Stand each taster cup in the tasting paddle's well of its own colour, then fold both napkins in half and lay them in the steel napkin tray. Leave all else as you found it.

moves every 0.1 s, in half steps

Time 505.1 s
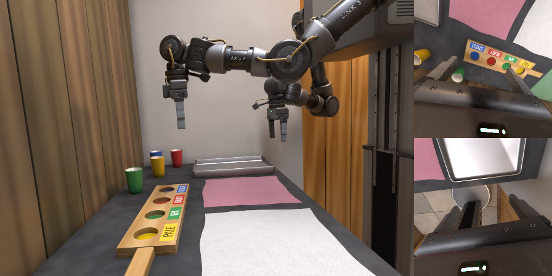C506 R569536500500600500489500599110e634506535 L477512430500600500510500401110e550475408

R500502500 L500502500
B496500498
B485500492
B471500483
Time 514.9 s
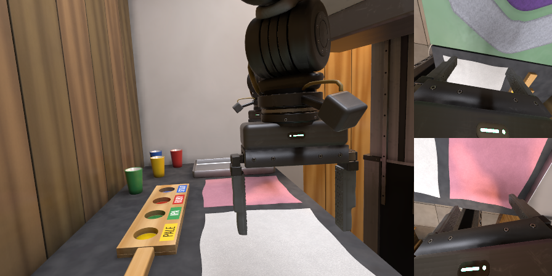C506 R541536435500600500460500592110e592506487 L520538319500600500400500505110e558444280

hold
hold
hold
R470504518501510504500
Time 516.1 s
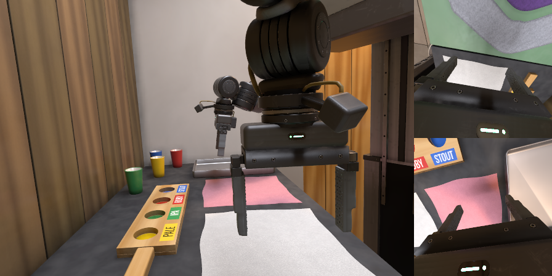C506 R503538458484599506502495600096e578508487 L520538319500600500400500505110e558444280

R402504562502530513497
R404504560504530513500
R402504560503532515497
R404504560503532515500
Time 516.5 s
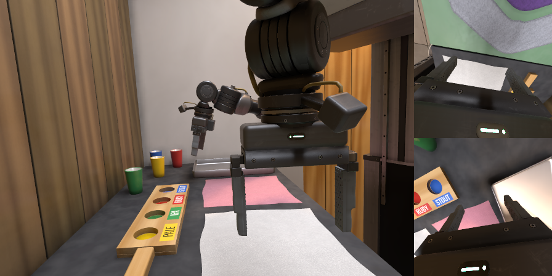C506 R486538468478597510520494598090e567508486 L520538319500600500400500505110e558444280

R402504560501532515497
R404504560502530513500
R404504560503530515497
R404504560503532515500
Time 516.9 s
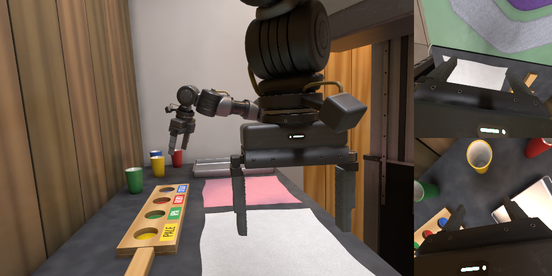C506 R464539482471594518544497590084e554507485 L520538319500600500400500505110e558444280

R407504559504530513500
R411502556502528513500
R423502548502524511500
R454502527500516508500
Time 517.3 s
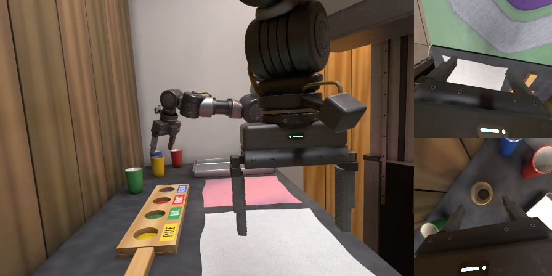C506 R447539493469592524560500580084e541503483 L520538319500600500400500505110e558444280

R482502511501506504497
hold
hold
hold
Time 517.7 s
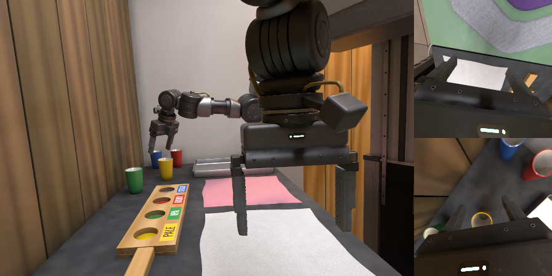C506 R447539493468591525561500579081e539503483 L520538319500600500400500505110e558444280

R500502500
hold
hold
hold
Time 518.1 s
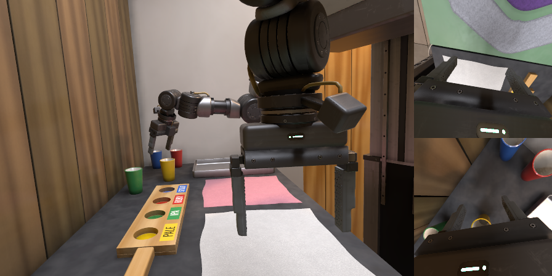C506 R446539493468591525561500579081e539503483 L520538319500600500400500505110e558444280

hold
hold
R514502480
R528502461
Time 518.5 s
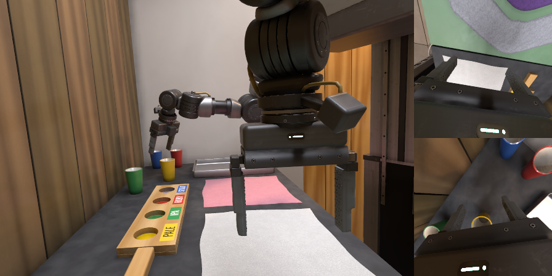C506 R448539491468591525561500579081e540503484 L520538320500600500400500505110e558444280

R544504443
R547510438
R529530459
R502548488
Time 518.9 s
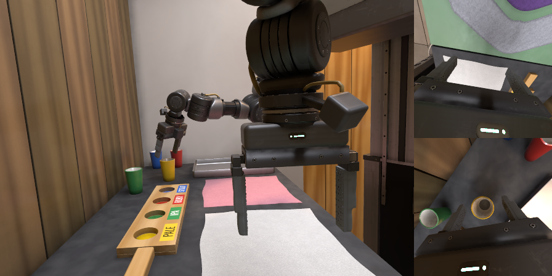C506 R455542482467591525561500579081e545504487 L520538319500600500400500505110e558444280

R486560507 L498502500
R479560512
R481556515
R484546511
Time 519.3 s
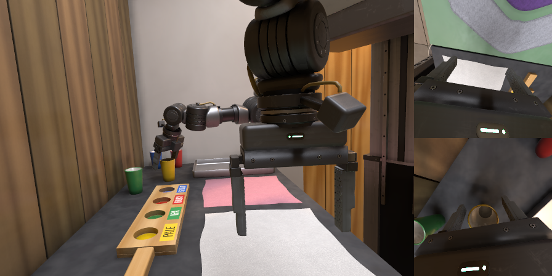C506 R451554484468591525561500579081e545506479 L520538319500600500400500505110e558444280

R493530507
hold
hold
R500500500500500500468
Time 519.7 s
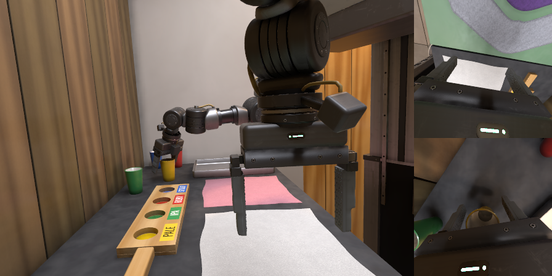C506 R451556485468591525561500579081e544506477 L520538319500600500400500505110e558444280

hold
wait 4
R500504500500500500493
hold
hold
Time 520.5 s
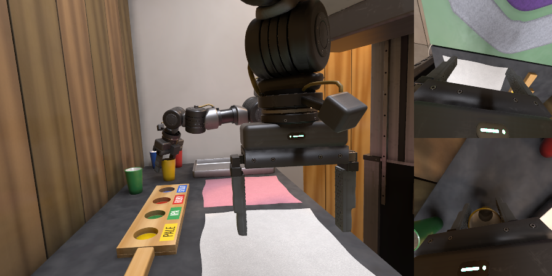C506 R450556484468591525561500579056e544506477 L520538319500600500400500505110e558444280

hold
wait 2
R500478502
R500450498
R500430478500496500500
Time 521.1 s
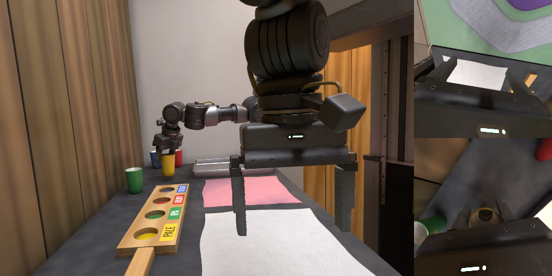C506 R451550484468591525561500579056e544505479 L520538319500600500400500505110e558444280

R504432450500492500500
R503456421500488500500
R504482399500484500500
R505500391500482500500
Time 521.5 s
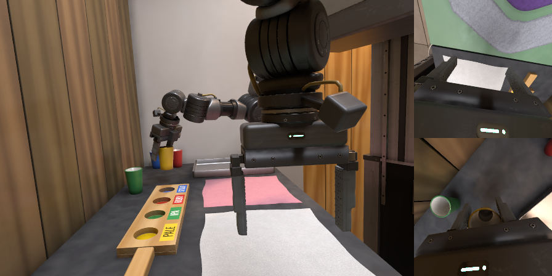C506 R452542467465591522554500584056e540503483 L520538319500600500400500505110e558444280

R506504389498482500500
R506504389498482500500
R506504387498482500500
R506502389500482500500
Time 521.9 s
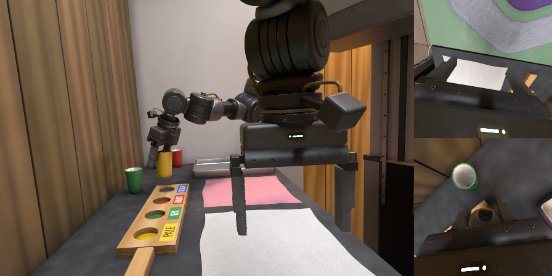C506 R453542445463591517543500590056e536502478 L520538319500600500400500505110e558444280

R506502389500482500500
R506502389500482500500
R506502389498480500500
R508502389498482500500
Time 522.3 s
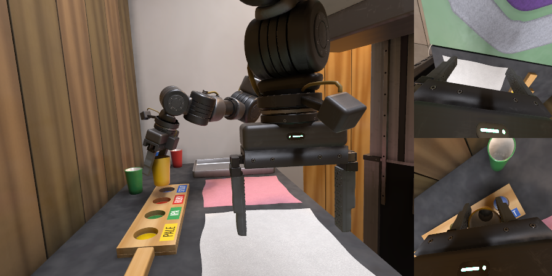C506 R454543422461591513531500595056e531501468 L520538319500600500400500505110e558444280

R508502389500482500500
R508502389500482500500
R506504389500482500500
R508504387498482500500
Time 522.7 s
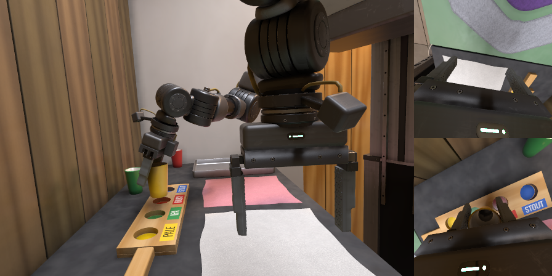C506 R455543403460591509520499598056e527499454 L520538319500600500400500505110e558444280

R507502391498482500500
R507502391498482500500
R507502391500482500500
R506500397500482500500
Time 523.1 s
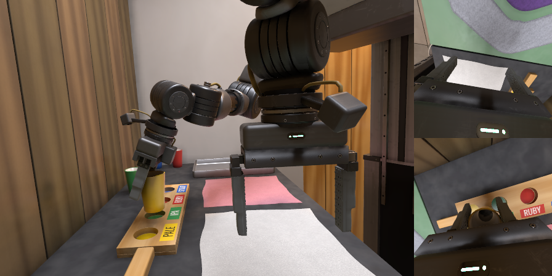C506 R456544378459591503506500600056e526495438 L520538319500600500400500505110e558444280

R507500412500486500500
R504502448500492500500
hold
hold
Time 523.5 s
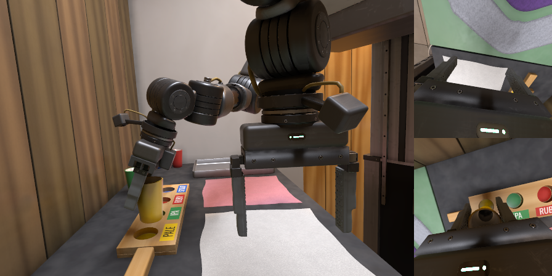C506 R457544368459591501501499600056e526491428 L520538319500600500400500505110e558444280

R499500504498500500500
hold
hold
hold
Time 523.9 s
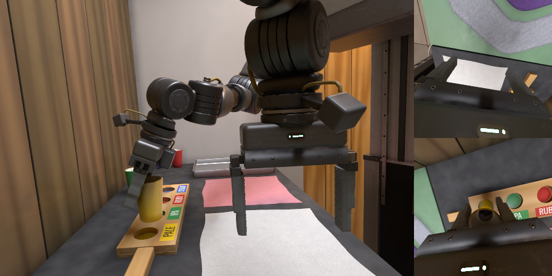C506 R457544368459591500501500600056e526492429 L520538319500600500400500505110e558444280

hold
hold
R500502500
R500504500
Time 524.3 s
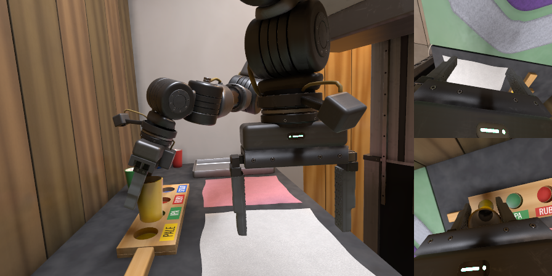C506 R457544368459591500501500600056e526492429 L520538319500600500400500505110e558444280

hold
hold
hold
R491514502502500500500
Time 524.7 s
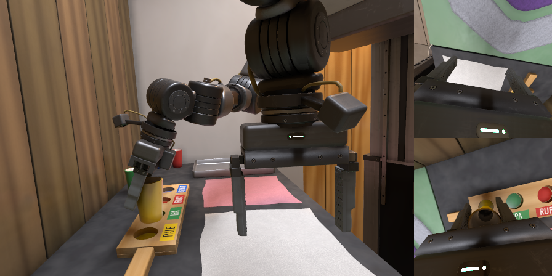C506 R457544368459591500501500600056e526492428 L520538319500600500400500505110e558444280

R483526503506500501500
R481534502
R486534499504500501500
R494532501
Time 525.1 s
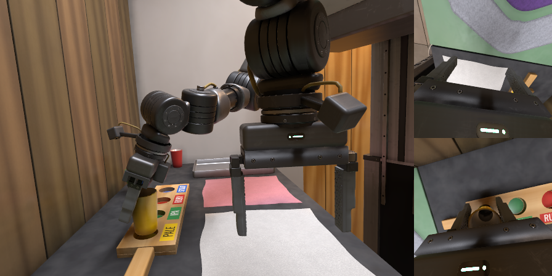C506 R453551369459591504501497600056e525489425 L520538319500600500400500505110e558444280

R498526500
R502520500
R502514500
R500508500
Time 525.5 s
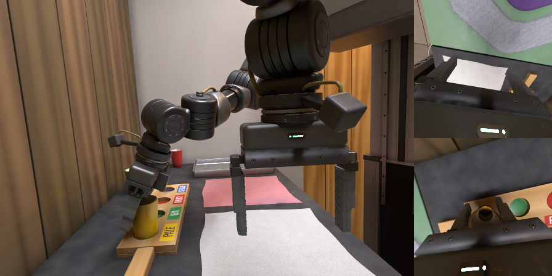C506 R453554369459591504501497600056e526489423 L520538319500600500400500505110e558444280

hold
R500502500
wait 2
R500502500500500500513
hold
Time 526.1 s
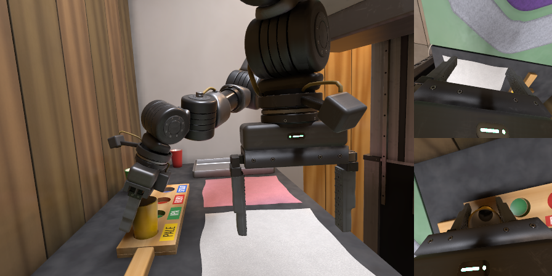C506 R453554369459591504501497600056e526489423 L520538319500600500400500505110e558444280

hold
hold
R502486500
R504460501
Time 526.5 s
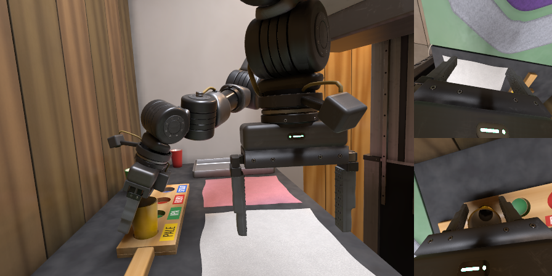C506 R453554369459591504501497600069e526489423 L520538319500600500400500505110e558444280

R504436509
R503422525
R493434554500500500503
R483464584
